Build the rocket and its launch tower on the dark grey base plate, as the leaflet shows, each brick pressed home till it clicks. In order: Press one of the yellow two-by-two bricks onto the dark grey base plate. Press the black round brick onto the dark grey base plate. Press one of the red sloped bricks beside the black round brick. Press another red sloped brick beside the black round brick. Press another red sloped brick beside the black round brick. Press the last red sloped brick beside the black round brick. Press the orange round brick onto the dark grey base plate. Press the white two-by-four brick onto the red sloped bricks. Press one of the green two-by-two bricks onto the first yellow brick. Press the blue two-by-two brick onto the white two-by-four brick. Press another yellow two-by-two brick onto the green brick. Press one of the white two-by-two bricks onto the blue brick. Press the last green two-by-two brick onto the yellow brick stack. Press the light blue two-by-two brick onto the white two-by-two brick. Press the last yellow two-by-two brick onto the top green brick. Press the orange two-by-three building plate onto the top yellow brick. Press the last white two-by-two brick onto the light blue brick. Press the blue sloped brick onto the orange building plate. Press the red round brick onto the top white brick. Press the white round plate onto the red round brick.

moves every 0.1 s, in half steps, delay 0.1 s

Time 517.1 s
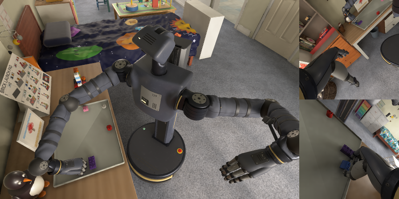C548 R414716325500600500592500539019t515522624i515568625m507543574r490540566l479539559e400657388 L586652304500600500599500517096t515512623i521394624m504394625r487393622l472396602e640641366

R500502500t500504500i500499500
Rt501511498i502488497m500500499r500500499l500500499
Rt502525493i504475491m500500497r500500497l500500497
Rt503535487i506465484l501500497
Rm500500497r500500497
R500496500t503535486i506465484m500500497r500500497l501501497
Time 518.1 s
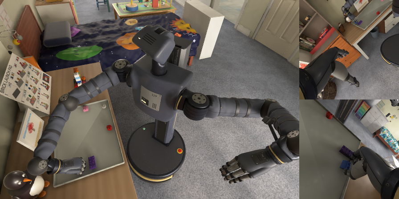C548 R414712325500600500592500539014t515526624i515566625m507543569r490540560l479540554e400656388 L586652304500600500599500517096t515512623i521394624m504394625r487393622l472396602e640641366

R500408500m500500497r500501497l500501498e493454502
R500408500e496456499
R500412500e499460496
R500420500i507465483m500501498r499501499l500501499e501464496
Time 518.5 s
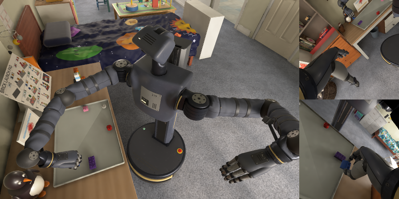C548 R414693325500600500592500539014t515526624i515566625m507543565r490541557l479541552e398646389 L586652304500600500599500517096t515512623i521394624m504394625r487393622l472396602e640641366

R500440500e503472497
R500460500e503482499
R500480500m500501499r500502499e502490494
hold
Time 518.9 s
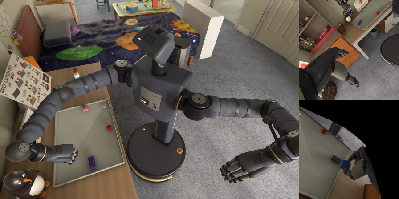C548 R414679325500600500592500539014t515526624i515566625m507544563r490542556l478542551e398640388 L586652304500600500599500517096t515512623i521394624m504394625r487393622l472396602e640641366

hold
hold
R500500500
B494500500
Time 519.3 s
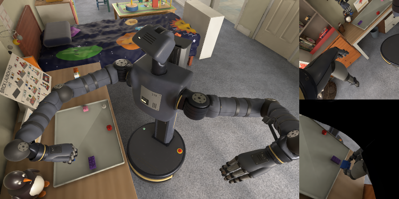C548 R414678325500600500592500539015t515526624i515566625m507545563r490543556l478542551e398640388 L586652304500600500599500517096t515512623i521394624m504394625r487393622l472396602e640640367

B483500499
B471500499
B461500498
B451500498
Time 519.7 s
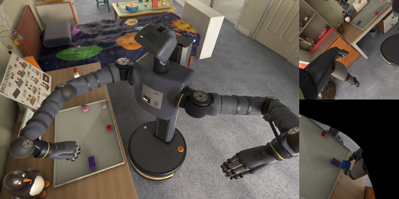C548 R418679330500600500592500539015t515526624i515566625m507545563r490543556l478542551e402640393 L589652308500600500599500517096t515512623i521394624m504394625r487393622l472396602e644640372

B443500497
B438500497
B436500497
B435500497
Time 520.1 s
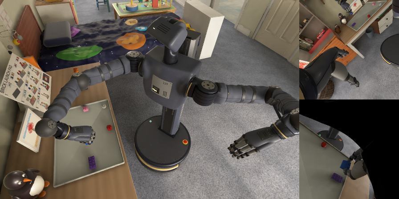C548 R431678350500600500592500538015t515526624i515566625m507545563r490543556l478542551e416640413 L602652328500600500599500517096t515512623i521394624m504394625r487393622l472396602e657640391

B436500497
B440500498
B446500498
B454500498
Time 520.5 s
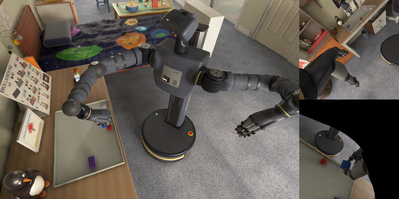C548 R447678373500600500593500538015t515526624i515566625m507545563r490543556l478542551e431640436 L618652350500600500599500516096t515512623i521394624m504394625r487393622l472396602e673640412

B464500499
B475500500
B487500500
hold
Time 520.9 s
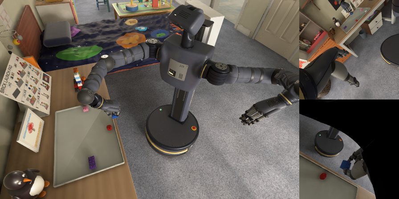C548 R456678387500600500593500537015t515526624i515566625m507545563r490543556l478542551e441640450 L627652363499600500599501516096t515512623i521394624m504394625r487393622l472396602e683640425

hold
hold
hold
hold
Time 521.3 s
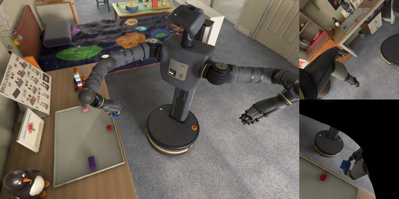C548 R456678387500600500593500537015t515526624i515566625m507545563r490543556l478542551e441640451 L627652363500600500599500515096t515512623i521394624m504394625r487393622l472396602e683640425

hold
hold
hold
hold
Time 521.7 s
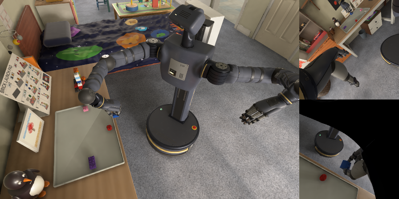C548 R457678387500600500593500537015t515526624i515566625m507545563r490543556l478542551e441640451 L627652363500600500599500516096t515512623i521394624m504394625r487393622l472396602e683640425

R484500522
R467500542500502500500e474492546
R456500557500516500500e463486568
R454500563500530500500e459496583
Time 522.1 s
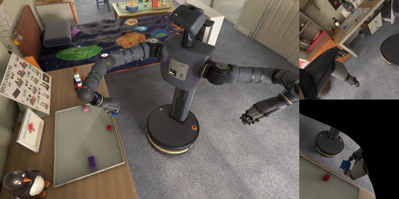C548 R453678391500600500593500537015t515526624i515566625m507545563r490543556l478542551e439639455 L628652363500600500599500516096t515512623i521394624m504394625r487393622l472396602e683640425

R454500563500536500500e463502591
R456502557501538498500e471504585
R458500556501538498500e476506583
R459500554500536500500e483502583
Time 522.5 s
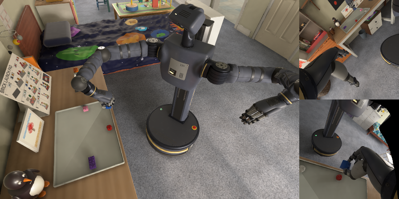C548 R443679404500600500599500512015t515526624i515566625m507545562r490543556l478542551e431638473 L627652363500600500599500516096t515512623i521394624m504394625r487393622l472396602e683640425

R459500552500536500500
R461502552500538500500
R462500551500538500500
R463500549500538500500
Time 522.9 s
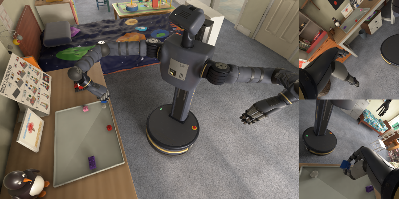C548 R435679416500600500599500484015t515526624i515566625m507545562r490543556l478542551e428639491 L627652363500600500599500516096t515512623i521394624m504394625r487393622l472396602e683641425

R465500547500538500500
R465502547500538500500
R463502547500536500500
R463500547500536500500
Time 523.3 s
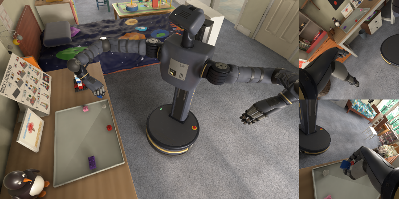C548 R427679426500600500590500457015t515526624i515566625m507545562r490543556l478542551e428640506 L627652363500600500599500516096t515512623i521394624m504394625r487393622l472396602e683641425

R465500547500538500500
R466500545500538500500
R466500544500538500500
R466500544500538500500
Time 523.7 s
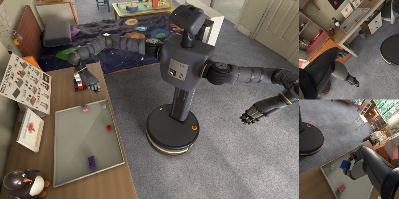C548 R419679436500600500575500433015t515526624i515565625m507545562r490543556l478542551e431641520 L627652363500600500599500516096t515512623i521394624m504394625r487393622l472396602e683641425

R466502545500536500500
R466502545500536500500
R468500544500538500500
R468500544500538500500
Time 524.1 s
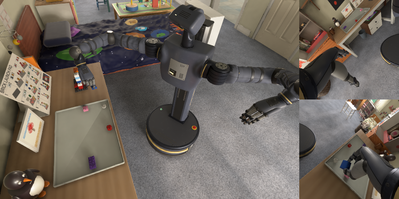C548 R411679446500600500553500415015t515526624i515565625m507545562r490543556l478542551e435641531 L627652363500600500599500516096t515512623i521394624m504394625r487393622l472396602e683641425

R466500544499538502500
R466500544499538502500
R466500544500536500500
R466500544500536500500
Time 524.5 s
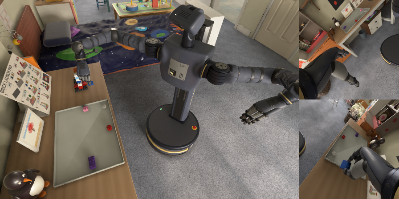C548 R404680455500600500526500404015t515526624i515565625m507545562r490543556l478542551e440641541 L627652363500600500599500516096t515512623i521394624m504394625r487393622l472396602e683641425

R466502545500538500500
R468502544500538500500
R466500545500538500500
R466500545500538500500
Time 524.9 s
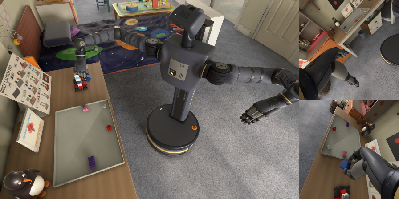C548 R397680465500600500499500400015t515526624i515565625m507545562r490543556l478542551e445640548 L627652363500600500599500516096t515512623i521394624m504394625r487393622l472396602e683641425

R466500545499538502500
R466500545499536502500
R466502545500536500500
R463502547500538500500e516504516 Le502500501
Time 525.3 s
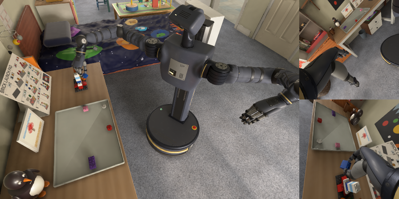C548 R389680475500600499471499404015t515526624i515565625m507545562r490543556l478542551e450639554 L627652363500600500599500516096t515512623i521394624m504394625r487393622l472396602e683641425

R463500547502538501500
R465500549502538501500
R465500549500538500500
R462500551500538500500
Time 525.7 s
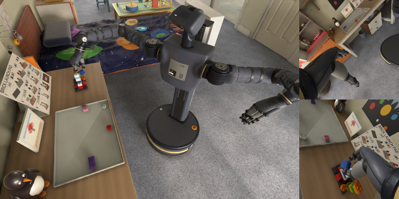C548 R381680485500600500445500417015t515526624i515565625m507545562r490543556l478542551e453639557 L627652363500600500599500516096t515512623i521394624m504394625r487393622l472396602e683641425

R459500552499536502500
R459502552501536503500
R458502556502538501500
R458502556500538500500
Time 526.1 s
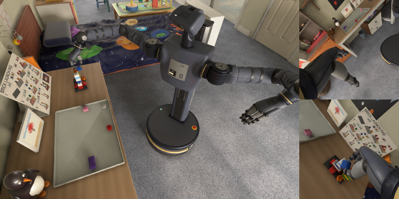C548 R372680496500600500424500435015t515526624i515565625m507545562r490543556l478542551e455638558 L627652363500600500599500516096t515512623i521394624m504394625r487393622l472396602e683641425

R458502556500536500500
R459506554500532500500e493504496
R469512542502522501500e495506496
R480518527502512501500
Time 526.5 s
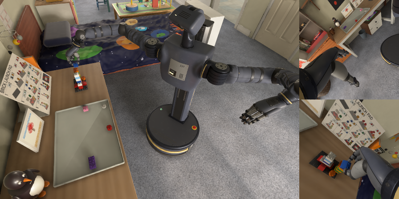C548 R363681508500600500409500458015t515526624i515565625m507545562r490543556l478542551e454638558 L627652363500600500599500516096t515512623i521394624m504394625r487393622l472396602e683640425

R490514511
hold
R500500500
hold
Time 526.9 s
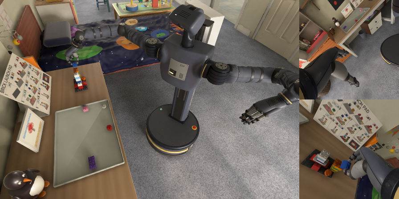C548 R360684512500600500407500463015t515526624i515565625m507545562r490543556l478542551e454638557 L627652363500600500599500516096t515512623i521394624m504394625r487393622l472396602e683640426

R500502500
R496512492
R494520487
R495522490
R497520497498500499500
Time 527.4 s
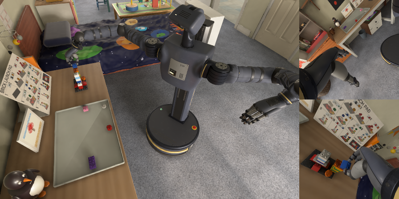C548 R360686511500600501407500462015t515526624i515565625m507545562r490543556l478542551e453638557 L628652363500600500599500516096t515512623i521394624m504394625r487393622l472396602e683640426

R500516500
R500512500
R501512498
R500514500
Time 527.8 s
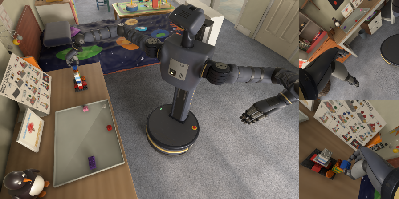C548 R359690510500600500407500462015t515526624i515565625m507545562r490543556l478542551e452638556 L627652363500600500599500516096t515512623i521394624m504394625r487393622l472396602e683640426

R500518500
R500524500
hold
R500518500
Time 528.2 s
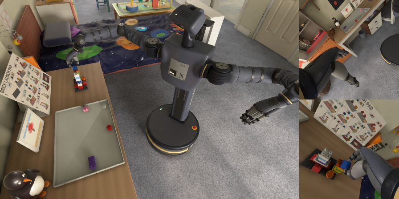C548 R359691510499600499407499463015t515526624i515565625m507545562r490543556l478542551e452638556 L628652363499600500599501516096t515512623i521394624m504394625r487393622l472396602e683640426

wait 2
R500512500t501518495i503481494
R500506500t500499500i500499500
R500504500t500499500i500501500
R500502500t500498500i500503500
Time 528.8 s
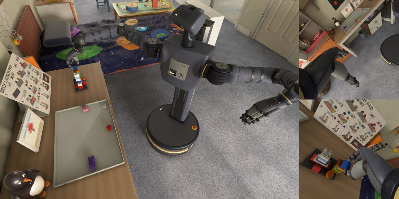C548 R359691510500600499407500463016t515525624i515566625m507545562r490543556l478542551e452638556 L628652363500600500599500516096t515512623i521394624m504394625r487393622l472396602e683640426

Rt500497500i500503500
Rt500493500i500508500m500499503r500499502l500499501
R500498500t500491500i500510500m500499506r500496504l501497503
R503492499t500494500r500499505l500498505
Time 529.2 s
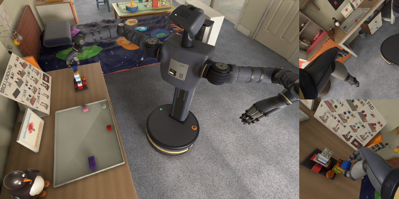C548 R359691510500600500407500462022t515520624i515571625m507545563r490543556l478541551e452638556 L628652363500600500599500516096t515512623i521394624m504394625r487393622l472396602e683640426

R508476490t500498500m499500506r500499503
R516460476i500501500m499500506r500501504l500500502
R534464450500498500500l501500502
R551476424500496500500r500501503
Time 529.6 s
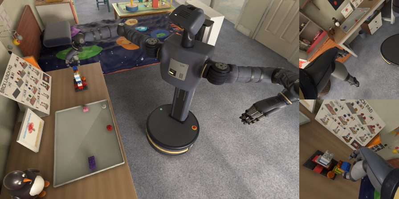C548 R361686507500600500407500462031t515515624i515579625m506544571r490541561l478539556e453638557 L627652363500600500599500516096t515512623i521394624m504394625r487393622l472396602e683640426

R558490410500494500500m500500501r500500502l500500502
R561498406500494500500l500500502
R561504405501494498500r500499501e484508486
R561510406501494498500r500499501
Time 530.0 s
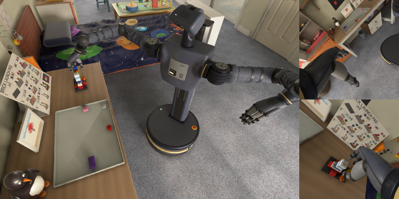C548 R373683489500600500409500459031t515515624i515579625m506544574r490541564l478539558e453637556 L627652363500600500599500516096t515512623i521394624m504394625r487393622l472396602e683640426

R561512406500494500500r500499501
R560516408500494500500l500500501
R561516406498492499500
R561518406498492499500
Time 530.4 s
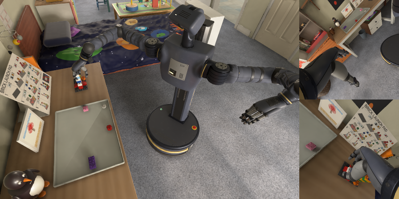C548 R386686469500600500411500455031t515515624i515579625m506544574r490540566l478539559e448639551 L627652363500600500599500516096t515512623i521394624m504394625r487393622l472396602e683640426

R560518408501494498500
R560518408501494498500
R560518408500492500500
R560518408500492500500
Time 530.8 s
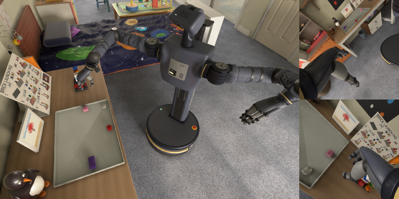C548 R400689449500600500413500451031t515515624i515579625m506544574r490540566l478539560e440641541 L627652363500600500599500516096t515512623i521394624m504394625r487393622l472396602e683640426

R560518408500494500500e462514424
R560518408500494500500e466514419
R561516406500494500500e469514410
R561518406500494500500e474516407
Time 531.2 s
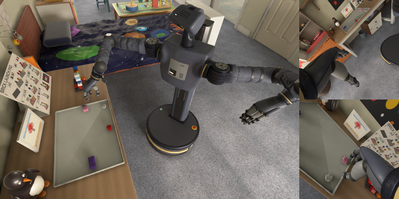C548 R413693430500600500416500446031t515515624i515579625m506544574r490540566l478539560e432645524 L627652363500600500599500516096t515512623i521394624m504394625r487393622l472396602e683640426

R560518408500494500500e481518407
R560518408500494500500e487518401
R560520408500494500500e494518399
R560522410499494502500e501520403
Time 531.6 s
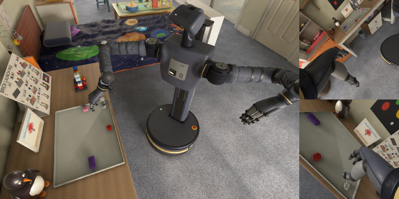C548 R426697410500600500418500443031t515515624i515579625m506544574r490540566l478539560e428648503 L627652363500600500599500516096t515512623i521394624m504394625r487393622l472396602e683640426

R556530415500494500500e508522408
R550540426498496499500e513524418
R533542452498498499500
R515538480
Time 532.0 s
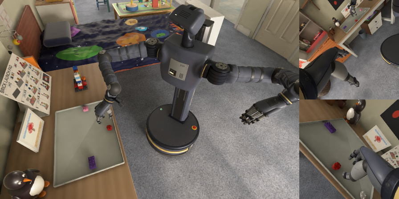C548 R438704391500600500420500440031t515515624i515579625m506544574r490540566l478539560e429653483 L628652363500600500599500516096t515512623i521394624m504394625r487393622l472396602e683640426

R504524495
hold
hold
hold
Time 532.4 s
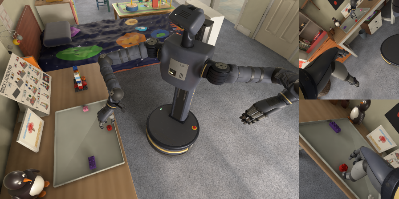C548 R441709389500600500421500439031t515515624i515579625m506544574r490540566l478539560e430656480 L627652363500600500599500516096t515512623i521394624m504394625r487393622l472396602e683640426

R503514505499498502500t500505500i500495500
R505526510
R506528508500498500500i500495500
R501524503t500504500i500495500
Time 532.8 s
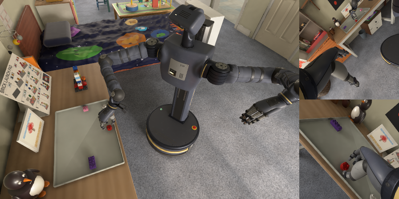C548 R441713390499600500421499438025t515519624i515575625m506544574r490540566l478539560e431657480 L627652363500600500599500516096t515512623i521394624m504394625r487393622l472396602e683640426

R500518500i500495500
R500512500t500503500i500495500
Rt500504500i500494500
Ri500494500
